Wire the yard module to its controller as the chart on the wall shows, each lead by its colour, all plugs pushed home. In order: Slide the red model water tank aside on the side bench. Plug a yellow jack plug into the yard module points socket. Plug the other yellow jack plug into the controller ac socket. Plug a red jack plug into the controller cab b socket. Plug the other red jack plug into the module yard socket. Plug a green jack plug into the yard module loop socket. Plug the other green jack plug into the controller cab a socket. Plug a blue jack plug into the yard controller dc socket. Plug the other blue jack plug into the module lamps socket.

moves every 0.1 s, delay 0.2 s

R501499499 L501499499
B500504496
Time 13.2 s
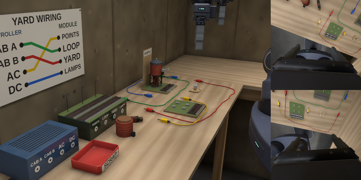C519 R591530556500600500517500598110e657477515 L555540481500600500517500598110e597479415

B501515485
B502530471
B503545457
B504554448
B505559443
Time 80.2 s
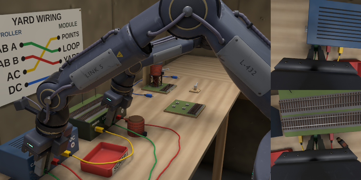C519 R484603471471595515546500589012e569532497 L449603404472595515546500589012e529505379

R497499502 L497499502
R501499500501500502513 L501499500501500503513
R502499500 L502499500
R502499500
hold
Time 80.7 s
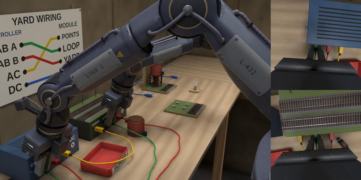C519 R484603471471594516546500589012e569531497 L449603404470594515546500589012e529504379

L502499500500500500500
hold
R502498500 L502497500
R503492499 L504491499
R506484497 L506484497
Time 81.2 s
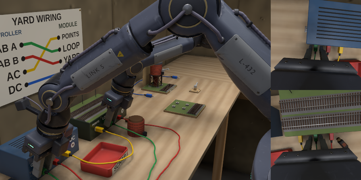C519 R484603472470594516546500589025e570530497 L449603404470594516546500589025e529503379

R512473493 L512473494
R518466491500500500503 L518465491500500500503
R524461488e516477504 L524460489
R526462487e517479505 L526463487
R521470490 L521471490
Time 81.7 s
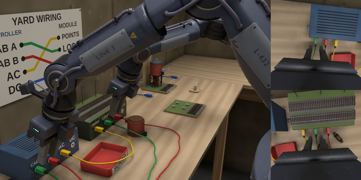C519 R490591469470594516546500589025e573523498 L454591401470594516546500589025e536496375

R514481494 L514481493
R507492497 L507491497
R503497499
hold
hold
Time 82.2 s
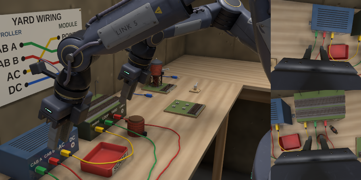C519 R497580465470594516546500589028e579515499 L462580397470594516546500589028e547488369

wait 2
R501497500 L501497500
R501491500e500492501 L501490500e499492503
R501482500e500483501 L501482500e499483503
R502475500e500478501 L502476500e499478502
R502474500e501477500 L502474500e500478501
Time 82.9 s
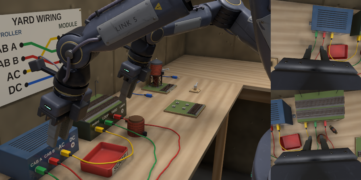C519 R497577464470594516546500589028e580514499 L462577397470594516546500589028e547487370

R501475500e500478500 L501474500e500479501
R501479500e499480500 L501478500e499480501
R501487500e498484501 L501486500e497483502
R501495500
hold
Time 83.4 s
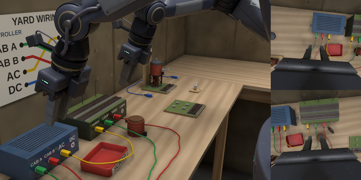C519 R497565464470594516546500589028e580501498 L462565397470594516546500589028e548475370

hold
hold
hold
B500498500
B501492500
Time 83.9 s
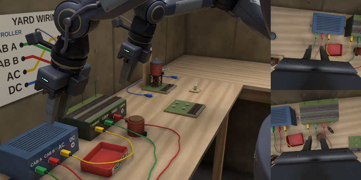C519 R497565464470594516546500589028e579499499 L462565397470594516546500589028e547472370

B502483500
B504472500
B505462500
B506452500
B506444500
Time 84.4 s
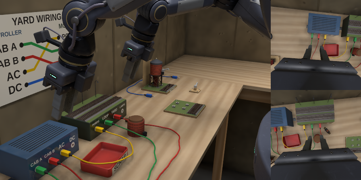C519 R500565472470594516546499589028e582499505 L465565405470594516546500589028e549472376

B507440500
B508436501
B508433501
B508432500
B508434500
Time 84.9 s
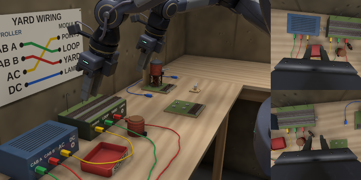C519 R511565502470594516546500589028e592499533 L476565434470594516546500589028e560472404

B508435500
B507439500
B506446500
B506453500
B505462500
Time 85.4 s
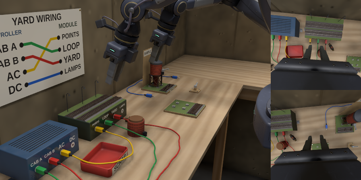C519 R524565535470594516546500589028e605499566 L488565467470594515546500589028e572472437

B503471500
B502481500
B501491500
hold
hold
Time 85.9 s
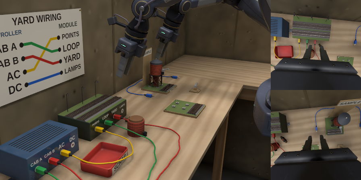C519 R530564550470594516546500589028e611499584 L494564483470594515546500589028e579472455

hold
hold
hold
hold
hold
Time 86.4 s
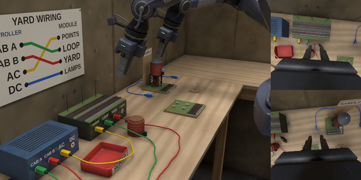C519 R529565550470594516546500589028e611499584 L494565482470594516546500589028e579472456

R502499503500496499500 L503499504500504499500
R504500508499490498500 L504499509499510498500
R506500516498482497500 L507500516497518497500
R509500522498474495500 L510500523496526496500
R510500526499469493500e511515525 L511500528495531495500
R511501528500466492500e509518524 L511500528495533495500
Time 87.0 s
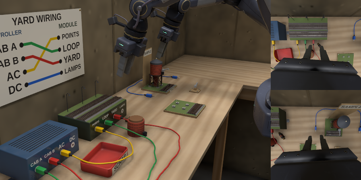C519 R530565553471595510532500595028e614500588 L495565486475595518558500581028e578473455

R511501528500466493500e507516519 L511501528494533496500
R512500529501466493500e505515515 L512500527493534497500
R513501529502466493500 L512500527493533498500
R512501529503466493500 L510500527493533499500
R511500530504465494500 L510500528493534499500
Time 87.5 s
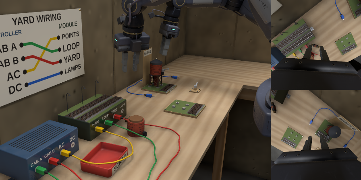C519 R535565568482598495474500596028e619508600 L501565501494598517594500534028e571478460

R511500531504465495500 L510500528494534500500
R511500530504465497500e502509507 L509500527496533501500
R511500530504465498500e504509508 L509499527497534501500
R511500531503465499500e505508508 L509499527498534501500
R510500531502465499500e506507507 L509500528499534501500
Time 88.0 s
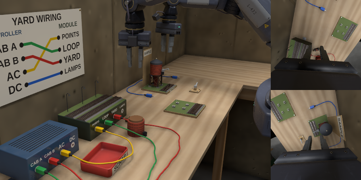C519 R541566584495600494422500562028e620512603 L505566515502600506596500473028e567484469

R510499530501466500500e505507507 L509500528499534501500
R510499530501465500500e506507507 L509499529500535500500
R510500531500465500500 L509499528501534499500
R509500530499464500500 L509499528501534499500
R509499529498465500500 L509500527501533499500
